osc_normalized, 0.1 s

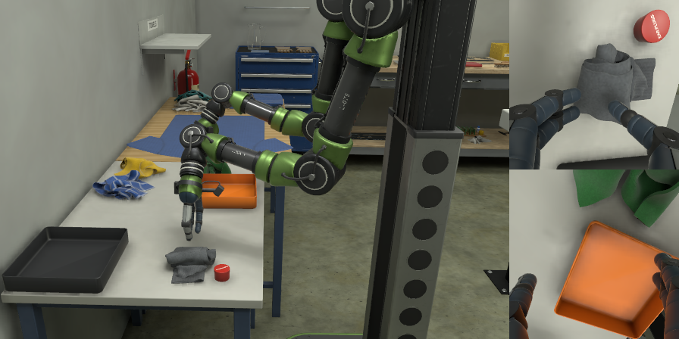R 490 -328 113, 0 1 -100, -86 -50 0, 126, tips 0 -75 145, 12 74 147, -12 74 146. L 486 113 83, 1 10 -100, 10 99 10, 30, tips 0 24 145, 12 -23 146, -12 -23 147. Base. Camera 319 1194 686, 0 -93 -37, -100 -1 1

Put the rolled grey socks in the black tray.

[0.000, 0.000, 0.000, 0.000, 0.000, 0.000, -1.00, 0.000, 0.000, 0.000, 0.000, 0.000, 0.000, 0.000, 0.000, 0.000, 0.001, 0.000, -0.005, 0.015, 0.001, -0.001, 0.50, 0.000, 0.012, -0.001, 0.000, -0.013, 0.000, 0.000, -0.010, 0.000, 0.000, 0.000, 0.000]
